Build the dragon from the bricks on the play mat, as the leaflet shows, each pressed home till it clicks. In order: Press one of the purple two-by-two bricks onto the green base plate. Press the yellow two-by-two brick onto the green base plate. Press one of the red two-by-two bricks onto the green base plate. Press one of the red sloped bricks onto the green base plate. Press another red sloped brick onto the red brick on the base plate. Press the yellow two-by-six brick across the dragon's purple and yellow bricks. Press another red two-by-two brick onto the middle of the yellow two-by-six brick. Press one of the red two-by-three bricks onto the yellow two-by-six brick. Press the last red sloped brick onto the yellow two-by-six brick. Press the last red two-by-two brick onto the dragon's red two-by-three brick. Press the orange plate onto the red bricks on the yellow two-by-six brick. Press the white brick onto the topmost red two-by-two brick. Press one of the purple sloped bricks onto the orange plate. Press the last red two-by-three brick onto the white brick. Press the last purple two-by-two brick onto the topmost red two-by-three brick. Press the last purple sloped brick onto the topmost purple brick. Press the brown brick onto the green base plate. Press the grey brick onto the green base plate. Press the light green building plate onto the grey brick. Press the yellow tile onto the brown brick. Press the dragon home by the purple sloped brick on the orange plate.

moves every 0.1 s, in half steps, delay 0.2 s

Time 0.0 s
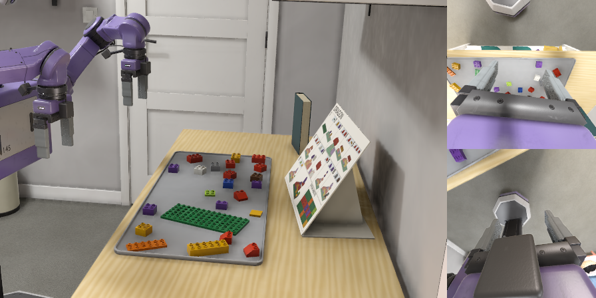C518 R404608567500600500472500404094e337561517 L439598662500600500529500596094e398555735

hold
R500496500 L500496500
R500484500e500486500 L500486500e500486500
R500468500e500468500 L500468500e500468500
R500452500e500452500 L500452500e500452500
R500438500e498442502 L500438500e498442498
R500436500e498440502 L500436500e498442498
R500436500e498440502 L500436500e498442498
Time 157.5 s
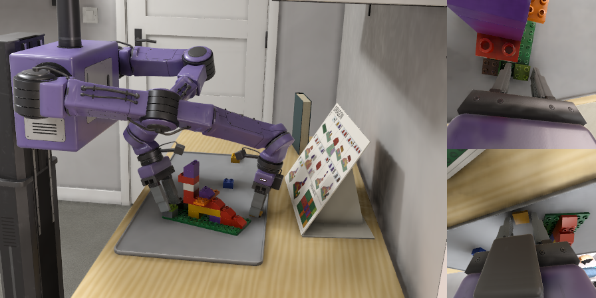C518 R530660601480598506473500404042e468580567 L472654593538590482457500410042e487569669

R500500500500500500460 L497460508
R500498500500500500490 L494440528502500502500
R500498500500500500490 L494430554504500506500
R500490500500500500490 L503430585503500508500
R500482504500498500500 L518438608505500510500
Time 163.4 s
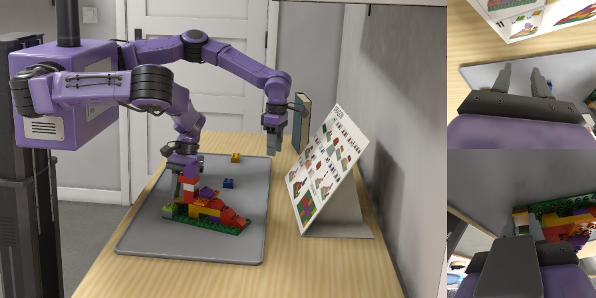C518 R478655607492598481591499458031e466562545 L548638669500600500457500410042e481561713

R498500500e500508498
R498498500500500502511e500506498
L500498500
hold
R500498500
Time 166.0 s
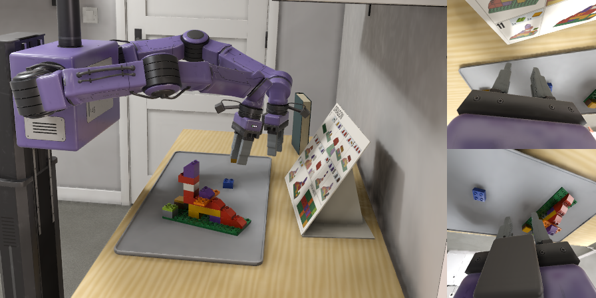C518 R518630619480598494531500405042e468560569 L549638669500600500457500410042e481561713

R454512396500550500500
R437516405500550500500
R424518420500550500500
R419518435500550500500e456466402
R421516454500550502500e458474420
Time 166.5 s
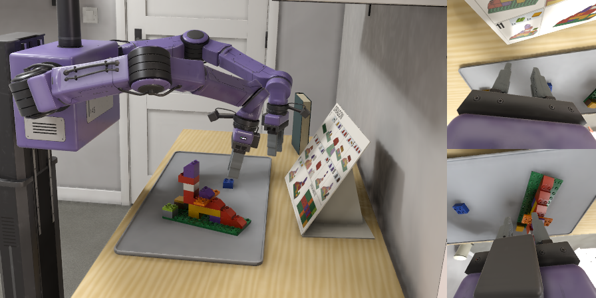C518 R512632598480598501495500400042e464552546 L549638669500600500457500410042e481561713

R432514469500548502500
R447510484500540502500
R463508491500532502500
R478504496
R488502499
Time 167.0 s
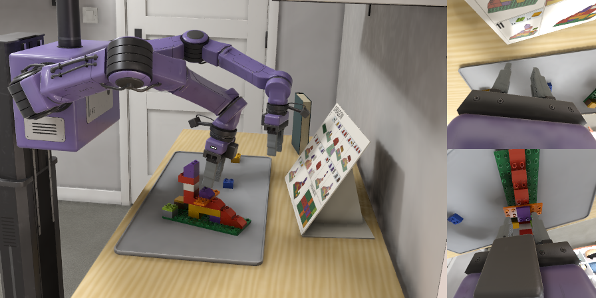C518 R499635590481598507465500406042e456546530 L549638669500600500457500410042e481561713

R496500500
R498500500500500500500
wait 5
R500510502
R498520502
R498530502
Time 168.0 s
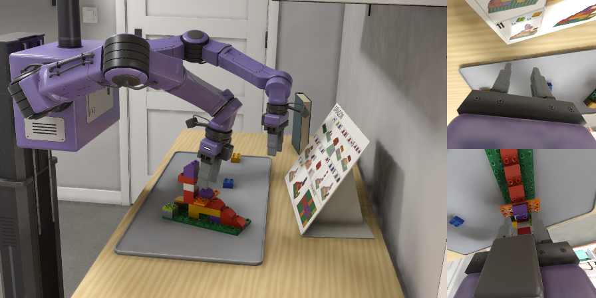C518 R496635589482598509458500409042e455545529 L549638669500600500457500410042e481561713

R498532502
R498528502
R500522500e506514498
R500512500500500498500e502510496
hold
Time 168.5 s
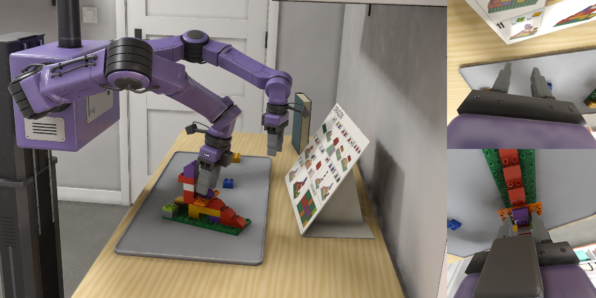C518 R496641590481598508458500409042e456547530 L549638669500600500457500410042e481561713

hold
hold
hold
R500500500500500500460
R500500500500500500460
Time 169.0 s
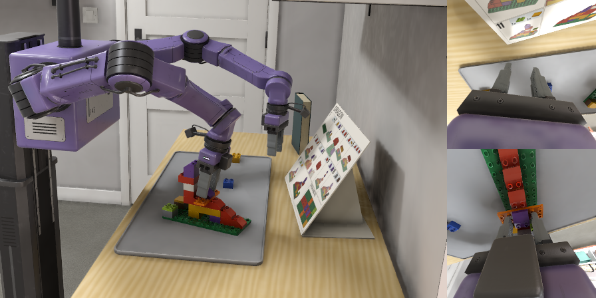C518 R496642590482598509458500409042e457548529 L549638669500600500457500410042e481561713

R500500500500500500469
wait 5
R500504500
R500508502
R500516502
R500522504
R500524504
R498524502
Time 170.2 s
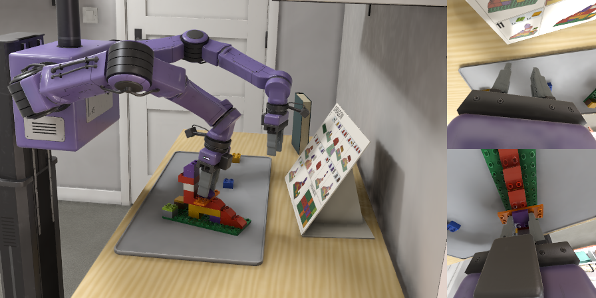C518 R496642590482598508458500409031e457548530 L549638669500600500457500410042e481561713

hold
R498522502
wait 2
R498514500
R498508500
R500502500
R500498500
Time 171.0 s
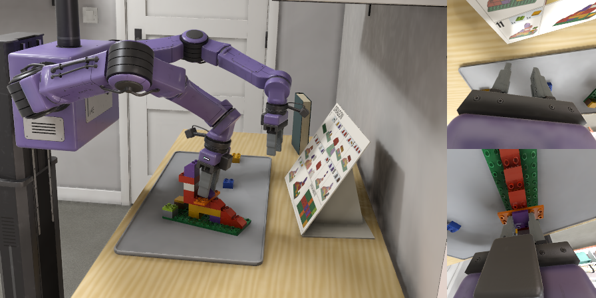C518 R496643590483598508458500409031e457549530 L548638669500600500457500410042e481561713

R500496500
R500492500
hold
hold
hold
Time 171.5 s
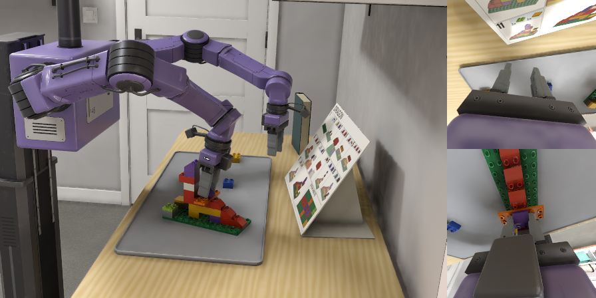C518 R496642590482598509458500409031e457548530 L549638669500600500457500410042e481561713

hold
R500502500
R500506500
hold
R500504500500500500511
hold
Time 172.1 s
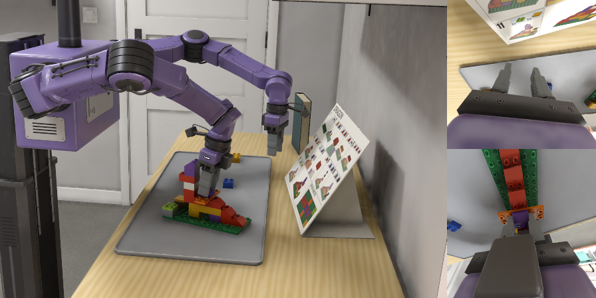C518 R496642590482598509458500409031e457548530 L549638669500600500457500410042e481561713

hold
hold
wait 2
R498496500
R498482500e494496494
R500462498e491486491
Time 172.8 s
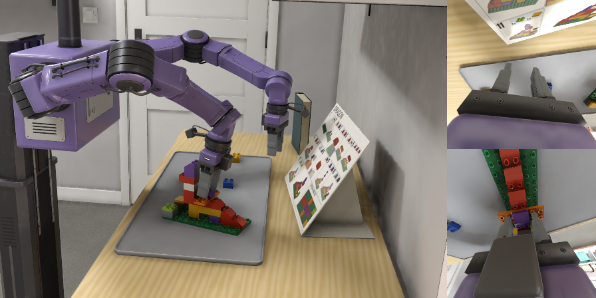C518 R496643590482598509458500409042e457548530 L549638669500600500457500410042e481561713

R500436496e483472489
R499414492e475460488
R498398480e464454479
R497392462e456454470
R495404435e447462456
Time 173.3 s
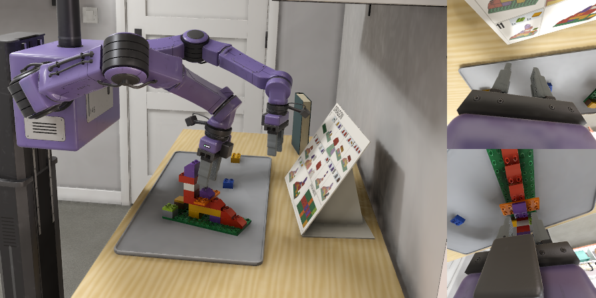C518 R496634590482598509458500409042e455544528 L549638669500600500457500410042e481561713

R495424411e442476445
R493450391e441492437
R493470381e441504435
R491482381e443510439
R493486385e446514446
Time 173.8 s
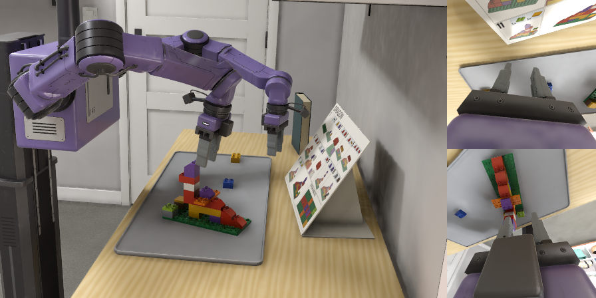C518 R495616577483598509458501409042e444538519 L549638669500600500457500410042e481561713

R494484401e453512456
R495482417e463508467
R497482442e474504480
R497484460
hold
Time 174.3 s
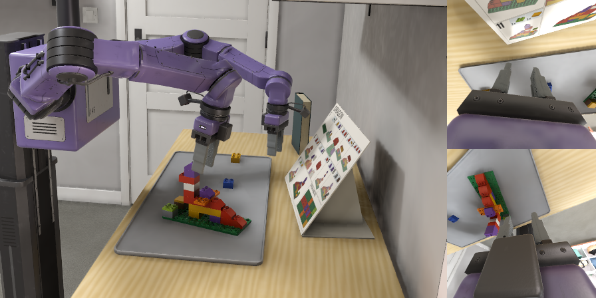C518 R494611554483598509458501409042e433540508 L549638669500600500457500410042e481561713

R499494490
hold
hold
hold
hold
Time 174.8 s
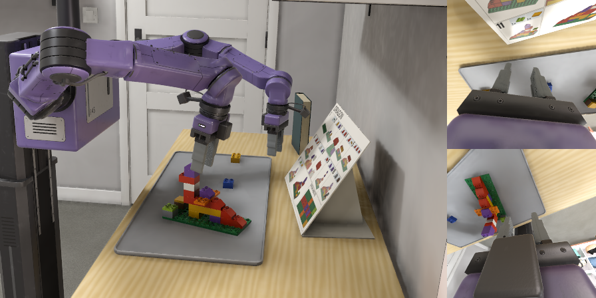C518 R494610550482598509458500409042e430540507 L549638669500600500457500410042e481561713

hold
hold
hold
hold
hold
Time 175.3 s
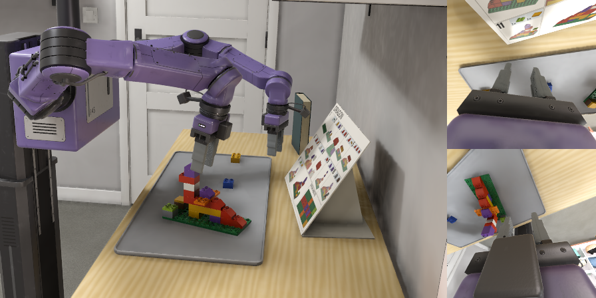C518 R494610550482598509458500409042e430540507 L549638669500600500457500410042e481561713

done
